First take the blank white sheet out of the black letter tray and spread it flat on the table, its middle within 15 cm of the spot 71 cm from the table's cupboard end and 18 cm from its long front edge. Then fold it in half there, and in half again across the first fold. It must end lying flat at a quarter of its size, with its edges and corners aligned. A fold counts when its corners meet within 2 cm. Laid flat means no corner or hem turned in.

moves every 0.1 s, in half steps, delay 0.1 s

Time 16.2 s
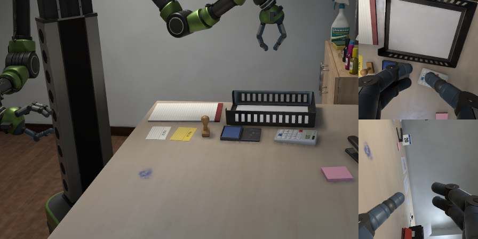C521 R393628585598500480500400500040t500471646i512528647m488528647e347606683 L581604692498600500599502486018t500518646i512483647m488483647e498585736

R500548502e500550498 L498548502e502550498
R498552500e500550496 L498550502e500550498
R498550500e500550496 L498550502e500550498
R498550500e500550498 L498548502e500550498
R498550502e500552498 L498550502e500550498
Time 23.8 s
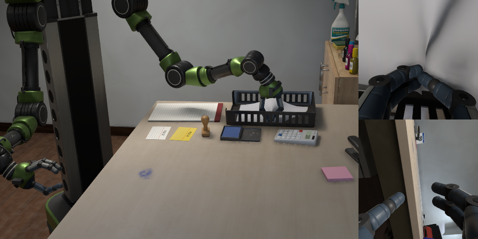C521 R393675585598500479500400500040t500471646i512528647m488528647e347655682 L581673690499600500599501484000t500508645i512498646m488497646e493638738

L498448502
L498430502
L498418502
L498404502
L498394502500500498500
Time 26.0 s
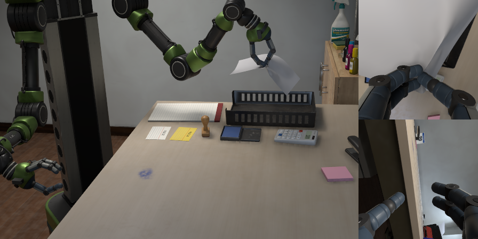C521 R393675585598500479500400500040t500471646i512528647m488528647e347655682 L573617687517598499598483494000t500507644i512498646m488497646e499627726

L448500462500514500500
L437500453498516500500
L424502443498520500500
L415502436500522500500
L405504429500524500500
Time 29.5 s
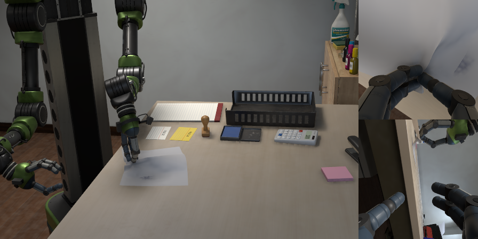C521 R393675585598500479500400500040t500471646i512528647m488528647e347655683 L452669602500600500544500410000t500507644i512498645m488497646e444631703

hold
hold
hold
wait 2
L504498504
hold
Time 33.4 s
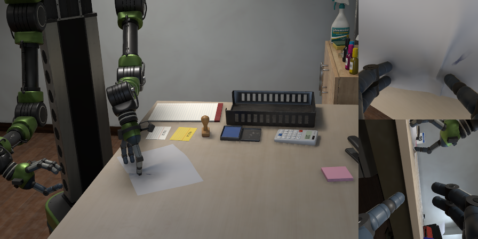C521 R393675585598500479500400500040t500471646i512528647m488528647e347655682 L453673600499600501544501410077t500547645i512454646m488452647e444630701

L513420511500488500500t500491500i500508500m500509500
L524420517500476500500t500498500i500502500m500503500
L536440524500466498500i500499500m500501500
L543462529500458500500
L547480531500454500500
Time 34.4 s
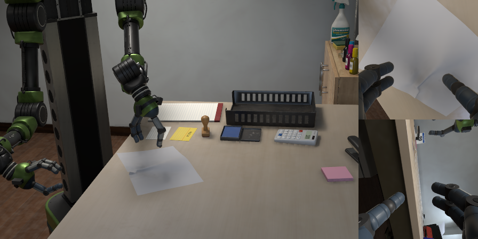C521 R393675585598500479500400500040t500471646i512528647m488528647e347655683 L467656609500600500581500441071t500545645i512456646m488456646e447629701

L541492529500460500500
L535492526500464498500
L530492521500470498500
L522494517500478500500
L515496512500486500500
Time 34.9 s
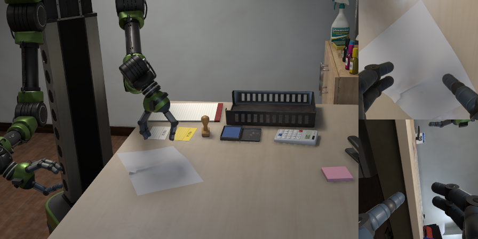C521 R393675585598500479500400500040t500471646i512528647m488528647e347655683 L475655614500600500594500466071t500545645i512456646m488456646e450629701

hold
hold
hold
L505522494500494500500t500496500i500504500m500504500
L508544485500486500500t500495500i500505500m500505500
L512566479500480500500t500495500i500505500m500505500
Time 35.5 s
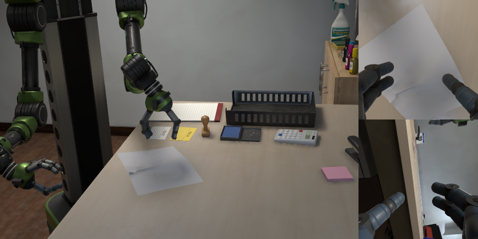C521 R393675585598500479500400500040t500471646i512528647m488528647e347655683 L477655615500600500596500471070t500544645i512457646m488457647e451629701

L513572477500480500500t500495500i500505500m500505500
L510572483500484500500t500498500i500502500m500502500
L505564489t500489498i500508499m500508499
L502552498498494500500t500497500i500502500m500503500
L502538500498498500500t500489498i500509499m500509499
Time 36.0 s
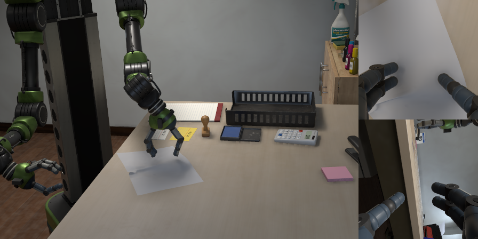C521 R393675585598500479500400500040t500471646i512528647m488528647e347655683 L479670610500600501598500483055t500536645i512464646m488464646e451626698

L502522502t500503501i500499501m500499501
Lt500504501
Lt500506501i500496501m500496501
L500506504t500504500m500496500
Li500496500m500495500
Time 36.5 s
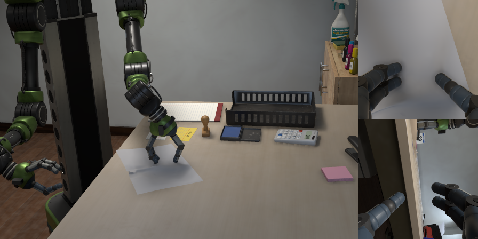C521 R392675585598500479500400500040t500471646i512528647m488528647e347655683 L479674610500600500599500484049t500534645i512468646m488468646e451626699

Lt500503501i500495501
Lt500504501m500495501
Li500494501m500494501
L500504504
Lt500505501i500493501
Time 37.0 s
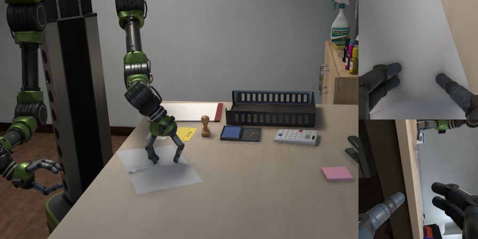C521 R392675585598500479500400500040t500471646i512528647m488528647e347655682 L479674610500600500599500484051t500535645i512467646m488466646e451626699

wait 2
Li500494501
L498504504500502500500t500505500i500493501m500497501
L486504502500508500500
L472504503500518500500t500505500
L455506503500526500500t500501500
L445506502500534500500t500496500i500502500m500502500
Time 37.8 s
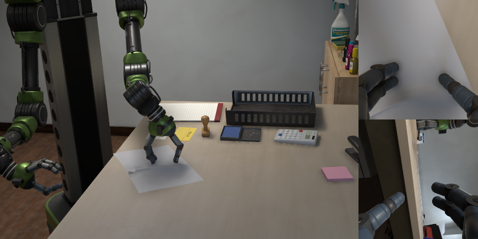C521 R393675585598500479500400500040t500471646i512528647m488528647e347655682 L477674610500600500598500480059t500539646i512463647m488463647e451627699

L435504503500540500500t500489499i500508499m500507499
L431504502500544498500t500484497i500512498m500512498
L429504502500546500500t500485497i500511498m500511498
L434504501500544500500t500491498i500506499m500509499
L439502501500540500500t500496500
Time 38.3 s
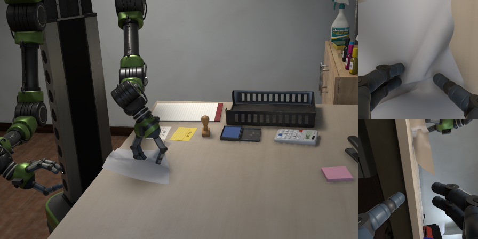C521 R392675585598500479500400500040t500471646i512528647m488528647e347655682 L465675609500600500588500453039t500528644i512474645m488470646e445632704

L447502502500534500500i500501501m500502501
L457502503500526500500t500500501i500500501
L468500502500520500500t500501501i500500501m500499501
L480488502m500499501
L490474503m500498501
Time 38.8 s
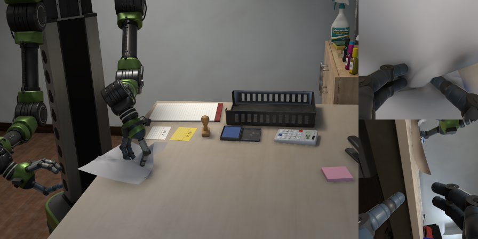C521 R393675585598500479500400500040t500471646i512528647m488528647e347655683 L454675609501600500575499434032t500526644i512477645m488477645e442634706

L496454502
L500438502500502500500
L500430502
L500434504t500509501i500489501m500490501
L500456504t500510501
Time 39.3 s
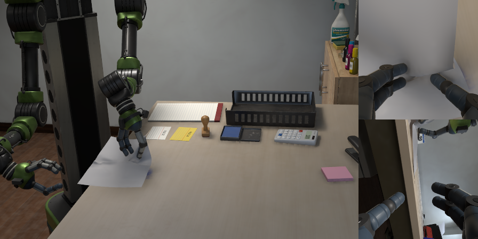C521 R393675585598500479500400500040t500471646i512528647m488528647e347655683 L453666609501600500573499432034t500526645i512476646m488475646e441633705

L500478502m500492500
hold
hold
hold
hold
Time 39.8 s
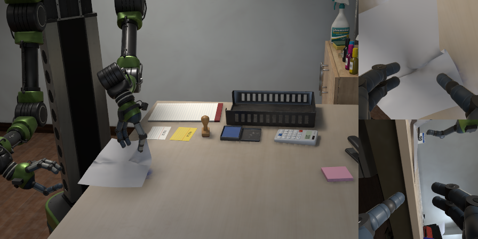C521 R393675585598500479500400500040t500471646i512528647m488528647e347655683 L453660609501600500573500432054t500536646i512465647m488465647e441632703

hold
L502496502m500499500
L500482502500496502500t500509500i500491500m500491500
L500466504500494502500t500517500i500482500m500483500
L497448506500490500500t500516500m500484500
L497440510500486500500
L495442526500476500500
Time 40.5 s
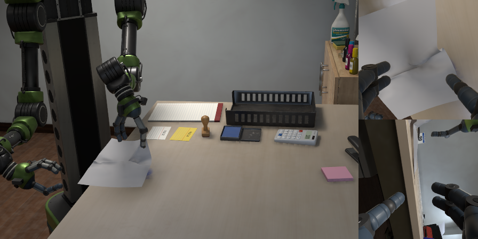C521 R393675585598500479500400500040t500471646i512528647m488528647e347655683 L452654609500600500576500435085t500552646i512450647m488450647e441630702

L493452545500468500500
L490476567500462500500m500499500
L489500579500460500500
L495532576502464500500
L503558565502472500500
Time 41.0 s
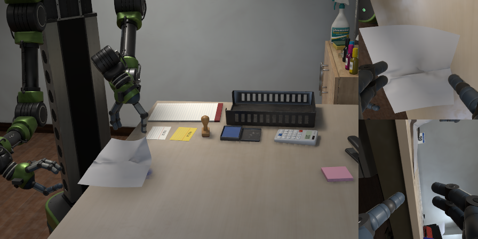C521 R393675585598500479500400500040t500471646i512528647m488528647e347655683 L450648620500600499589500455089t500554646i512448647m488447647e439632704

L508576551502480500500
L512580540502484500500
L512576534500488500500
L511570527500490500500
L509562523
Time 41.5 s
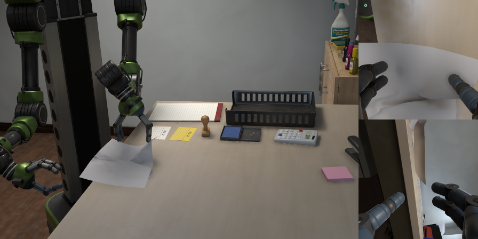C521 R393675585598500479500400500040t500471646i512528647m488528647e347655683 L452664630500600500595500468089t500554646i512448647m488447647e440641714

L506552515500496500500
L505542511
L501534506
L502520504
L500508502
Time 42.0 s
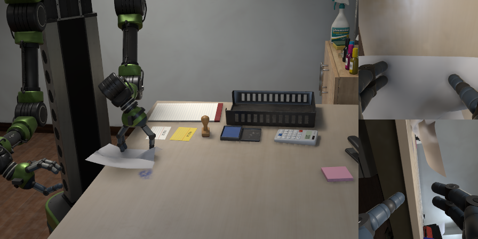C521 R393675585598500479500400500040t500471646i512528647m488528647e347655682 L453674632500600500596500471089t500554646i512448647m488447647e440645720

hold
Li500499500
hold
hold
hold
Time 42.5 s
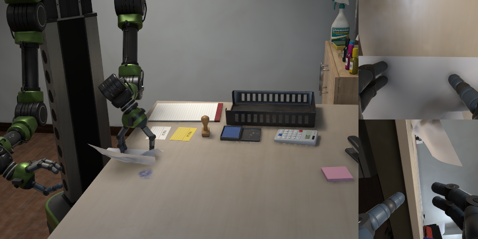C521 R393675585598500479500400500040t500471646i512528647m488528647e347655682 L453674632500600500596500471089t500554646i512448647m488447647e441645720

hold
hold
hold
Li500498500
Lt500501499m500499500
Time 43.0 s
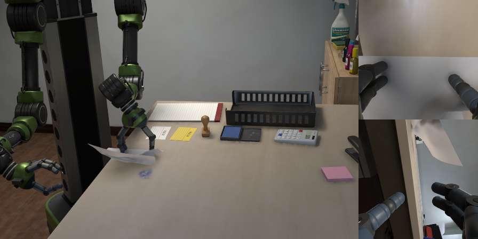C521 R393675585598500479500400500040t500471646i512528647m488528647e347655682 L453674632500600500596500471089t500554646i512448647m488447647e441645720

hold
hold
hold
hold
L500486500t500497501i500500499m500501500
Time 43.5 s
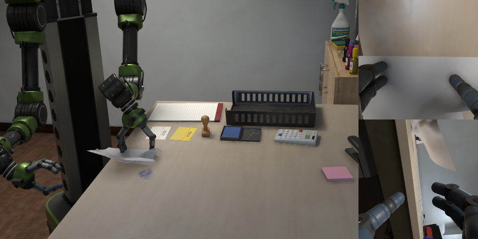C521 R393675585598500479500400500040t500471646i512528647m488528647e347655682 L453674632499600500596500471090t500554645i512447647m488447647e441645720

L498470498t500493501i500504500m500505500
L497446492500502498500i500505500
L495430487500506498500t500495500i500506500m500505500
L496414481500512500500t500496500i500505500m500505500
L499404474500518500500t500499500i500501500m500501500
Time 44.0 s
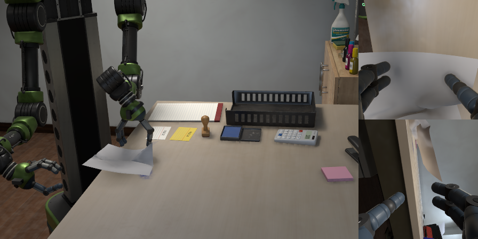C521 R393675585598500479500400500040t500471646i512528647m488528647e347655682 L453666630500600500595500469078t500548646i512452646m488452647e440643717

L504404468500528500500t500489499i500509500m500509500
L508416465500536500500t500499500i500502500m500502500
L514442465500542500500t500492499i500507500m500507500
L517466470500546500500t500504500i500498500m500498500
L521486472500546502500i500498500m500498500
